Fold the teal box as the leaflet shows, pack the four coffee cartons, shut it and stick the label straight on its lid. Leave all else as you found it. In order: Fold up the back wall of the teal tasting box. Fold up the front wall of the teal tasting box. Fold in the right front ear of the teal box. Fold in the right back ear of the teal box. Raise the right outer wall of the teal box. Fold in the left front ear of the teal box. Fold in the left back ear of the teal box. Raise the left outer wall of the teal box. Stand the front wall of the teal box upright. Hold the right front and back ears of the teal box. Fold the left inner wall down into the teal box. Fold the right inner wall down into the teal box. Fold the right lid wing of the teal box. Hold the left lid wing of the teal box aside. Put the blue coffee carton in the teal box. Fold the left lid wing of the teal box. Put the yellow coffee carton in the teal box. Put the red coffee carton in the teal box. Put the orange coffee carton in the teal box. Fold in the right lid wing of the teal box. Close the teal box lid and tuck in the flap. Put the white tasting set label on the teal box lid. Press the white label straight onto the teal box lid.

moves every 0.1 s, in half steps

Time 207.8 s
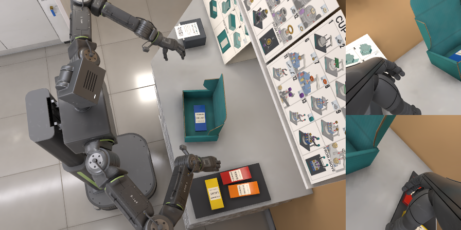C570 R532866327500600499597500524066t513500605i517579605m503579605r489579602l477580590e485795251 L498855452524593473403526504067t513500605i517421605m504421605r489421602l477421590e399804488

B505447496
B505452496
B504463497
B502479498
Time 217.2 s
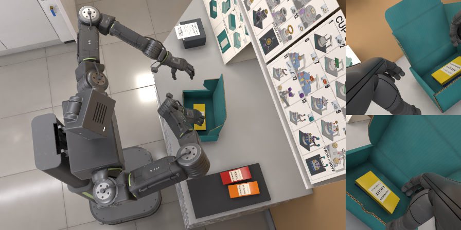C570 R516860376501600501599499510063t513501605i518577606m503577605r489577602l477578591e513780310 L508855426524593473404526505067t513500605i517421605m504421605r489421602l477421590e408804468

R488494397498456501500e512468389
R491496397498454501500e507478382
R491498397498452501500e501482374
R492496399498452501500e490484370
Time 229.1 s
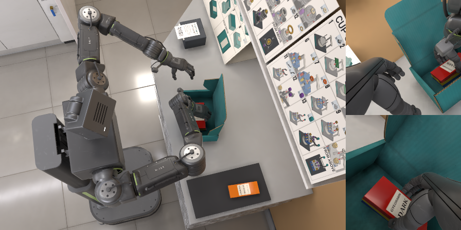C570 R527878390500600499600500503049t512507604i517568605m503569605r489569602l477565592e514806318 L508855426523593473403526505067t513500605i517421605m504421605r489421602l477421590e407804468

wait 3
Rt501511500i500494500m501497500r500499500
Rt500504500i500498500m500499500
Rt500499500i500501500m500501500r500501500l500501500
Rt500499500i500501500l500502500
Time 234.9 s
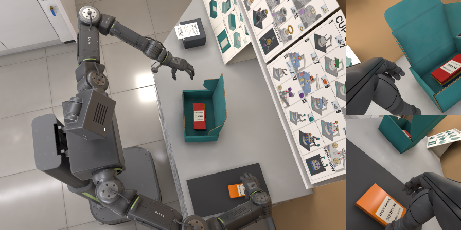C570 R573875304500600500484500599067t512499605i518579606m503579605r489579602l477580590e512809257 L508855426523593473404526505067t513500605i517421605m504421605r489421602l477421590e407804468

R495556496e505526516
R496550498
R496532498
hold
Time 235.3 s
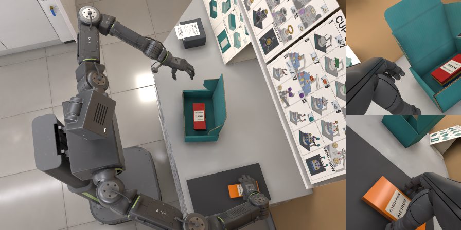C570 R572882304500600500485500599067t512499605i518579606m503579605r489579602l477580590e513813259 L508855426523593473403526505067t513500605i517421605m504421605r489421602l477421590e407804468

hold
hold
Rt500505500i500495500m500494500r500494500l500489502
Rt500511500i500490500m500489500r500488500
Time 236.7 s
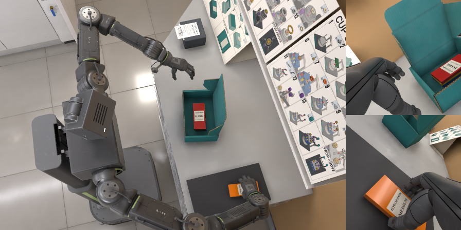C570 R572881304500600500485500599049t513509605i518570605m503570605r489570602l477567592e513813259 L508855426523593473403526505067t513500605i517421605m504421605r489421602l477421590e407804468

R483422508500506500500
R452426526500520500500
R421442541500532500500e463442423
R402454553500542500500e455442426
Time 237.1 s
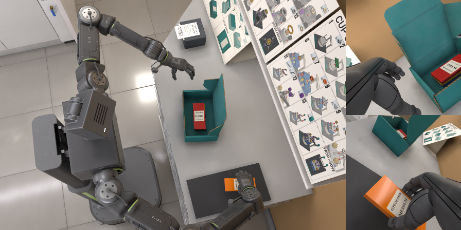C570 R564869308501600499498501600049t513509605i518570605m503570605r489570602l477567592e508804249 L508855426523593473404526505067t513500605i517421605m504421605r489421602l477421590e407804468

R395460556501544502500e457442440
R393462560504546502500e465444456
R395464561504546502500e472444473
R400468560503544500500e481456484
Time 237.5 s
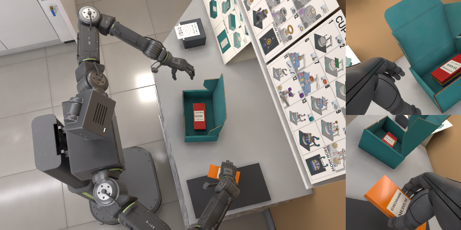C570 R547863319501600499526501597049t513509605i518570605m503570605r489570602l477567592e502794240 L508855426523593473403526505067t513500605i517421605m504421605r489421602l477421590e407804468

R407476557501544502500e489480488
R416484555501544502500t499515498i500492500m501496500r501497500e501494502
R423490555501546502500
R429494555503546500500
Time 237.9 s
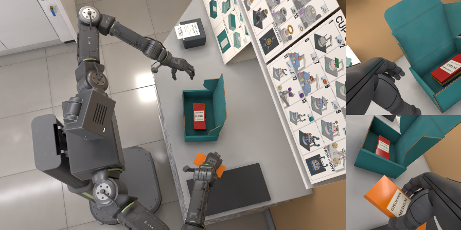C570 R532861328500600498550501587049t513509604i518570605m504570605r490570602l477567592e501791240 L508855426523593473403526505067t513500605i517421605m504421605r489421602l477421590e408804468

R431494554503546500500
R431492554503546500500
R431492554503546500500
R431492554502546499500e549504583
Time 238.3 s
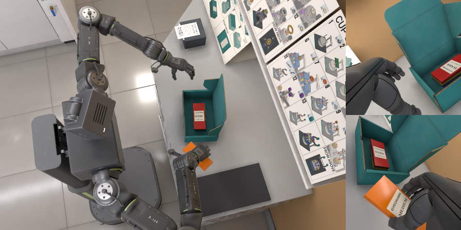C570 R522860337500600499569501572049t512509604i518570605m504570605r490570602l477567592e507793247 L508855426523593473403526505067t513500605i517421605m504421605r489421602l477421590e408804468

R440494560502546499500e553496605
R459496568502546499500e551478632
R480498580500546500500e544464646
R496498588500544500500e530452657
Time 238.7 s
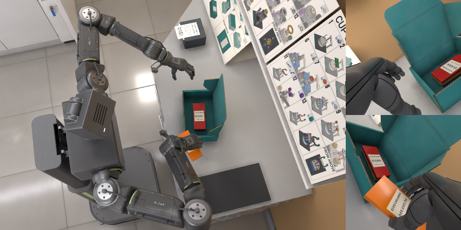C570 R514859350500600500588501547049t512509604i518570605m504570605r490570602l477567592e516791268 L508855426523593473403526505067t513500605i517421605m504421605r489421602l477421590e407804468

R504498592500544500500e514448659
R508498594502544499500e497448657
R509498593502546499500e482452653
R509498593502546499500e468458648
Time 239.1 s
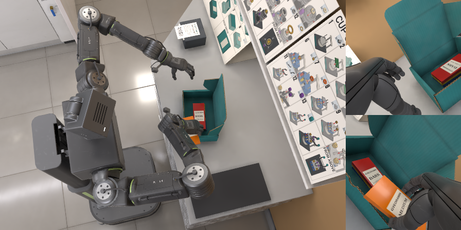C570 R515859367499600500598501521049t512509604i518570605m504570605r490570602l477567592e517782296 L508855426523593473403526505067t513500605i517421605m504421605r489421602l477421590e408804468

R515502594502540499500e464470632
R528512594502530499500e478522604
R543530588502518499500e497578570
R555550577e510618543
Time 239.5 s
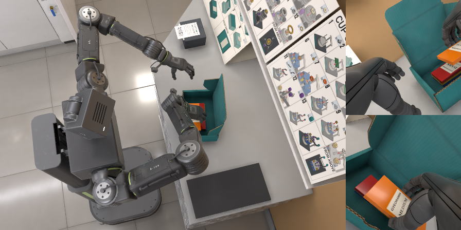C570 R521863384499600500600501504049t512509604i518570605m504570605r490570602l477567592e513783315 L508855427523593473404526505067t513500605i517421605m504421605r489421602l477421590e408804468

R553568555e509626526
R537576530t501515498m499496499r500497499e505614514 Le502500499
R517566510e500584507
Re500546500
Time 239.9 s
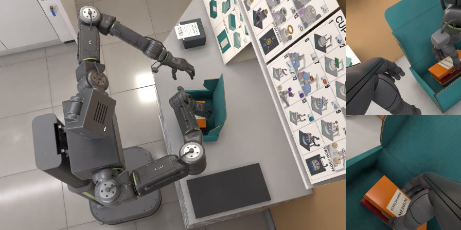C570 R527874390499600500600501503049t513509604i518570605m503570605r490570602l477567592e514802319 L508855426523593473403526505067t513500605i517421605m504421605r489421602l477421590e408804468

hold
hold
R499502496
hold
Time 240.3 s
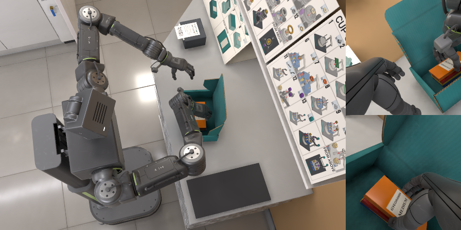C570 R527875390500600500600500504049t513509604i518570605m503570605r490570602l477567592e514804318 L508855426523593473404526505067t513500605i517421605m504421605r489421602l477421590e408803468

Rt500508500i500496500m500498500r500499500
Rt499500500i500499500m500499500r500499500
Rt500499500i500501500m500501500r500501500l500501500
Rt500499500i500502500m500502500r500502500l500502500
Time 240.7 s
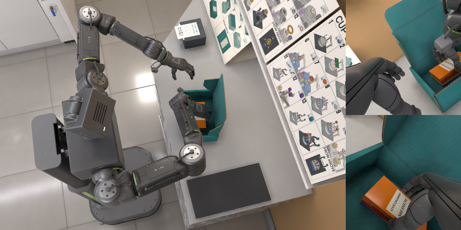C570 R527876390500600500600500504052t513506604i518571606m503571605r490570602l477567592e514804318 L508855426523593473404526505067t513500605i517421605m504421605r489421602l477421590e408803468

Rt500499500i500503500m500503500r500503500l500503500
Rt500498500i500503500m500503500r500503500l500504500
Rt500492500i500508500m500508500r500508500l500512498
Rt500492500r500508500l500512497
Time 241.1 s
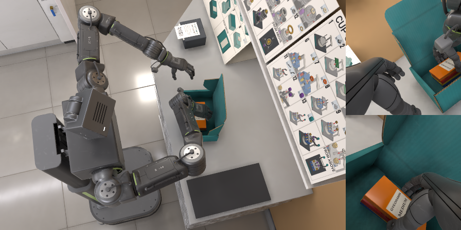C570 R527876390500600500600500504063t513501605i518578606m503577605r489577602l477577591e514804318 L508855426523593473404526505067t513500605i517421605m504421605r489421602l477421590e408803468

hold
Rr500503500l500502499
Rm501501500
hold
R491480492e501482502
R481446482e502442493
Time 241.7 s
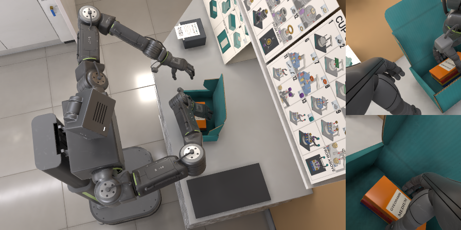C570 R527875390500600500600500504070t513497604i518580606m504580605r489581602l477580590e514804318 L508855426523593473403526505067t513500605i517421605m504421605r489421602l477421590e408803468

R461422464e500406487
R438416444e494384482
R435432419e487376472
R452452396498498501500e482376456
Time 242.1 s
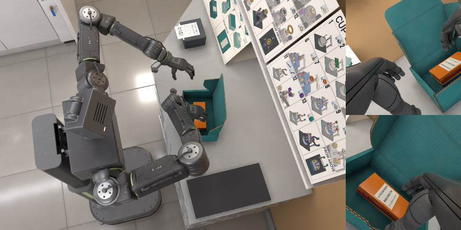C570 R518862382501600501600499504070t513497604i518580606m504581605r489581602l477580590e513785314 L508855426523593473404526505067t513500605i517421605m504421605r489421602l477421590e407804468

R475470376497496502500e479384438
R489482366497494502500e486410418
R504486365504492502500e498444387
R520490373515492504500e510486346
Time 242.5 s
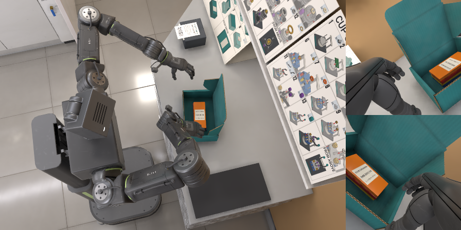C570 R516858360501600501600499508070t513497604i518580606m504581605r489581602l477580590e511769300 L508855426523593473404526505067t513500605i517421605m504421605r489421602l477421590e408804468

R539492381528490507500e506520308
R549494389538490507500e494560275
R554494392542488506500e467594258
R555494394545488506500e432618261
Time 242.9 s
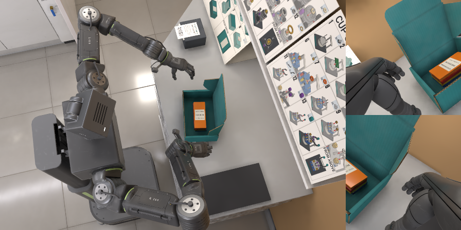C570 R524857342496598521599501514070t513497604i518580606m504581605r489581602l477580590e511776263 L508855426524593473404526505067t513500605i517421605m504421605r489421602l477421590e407804468

R546496411538492504500e421602314
R530496443e443562393
Re474524459
hold
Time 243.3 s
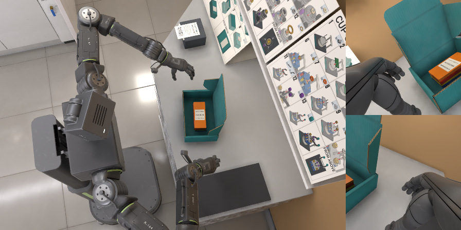C570 R530856331493593537598500518070t513497604i518580606m504581605r489581602l477580590e500790240 L508855426523593473404526505067t513500605i517421605m504421605r489421602l477421590e407804468

R500500503500500500500
hold
hold
B500503498
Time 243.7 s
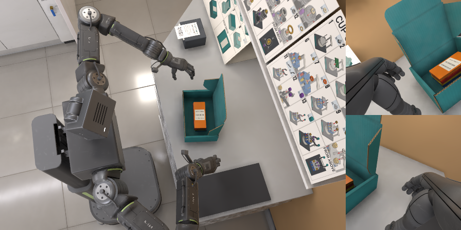C570 R530856331493593537598500518070t513497604i518580606m504581605r489581602l477580590e500790240 L508855426523593473403526505067t513500605i517421605m504421605r489421602l477421590e407804468

B499512493
B497525485
B496538478
B495549472
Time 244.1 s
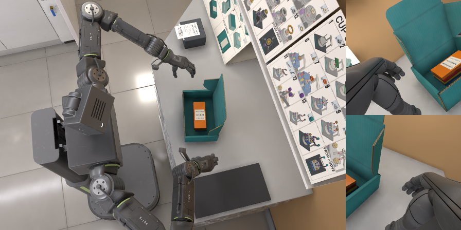C570 R528856333494593538599500515070t513497604i518580606m504581605r489581602l477580590e493790245 L509855429522594473404525508067t513500605i517421605m504421605r489421602l477421590e409804477

B495555468
B495558466
B495557467
B496553469
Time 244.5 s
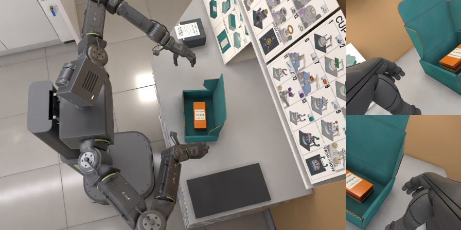C570 R518856348498593537600500505070t513497604i518580606m504581605r489581602l477580590e477790261 L510855445520593470405526518067t513500605i517421605m504421605r489421602l477421590e416804500

B496545473
B497534479
B498521487
B499509495
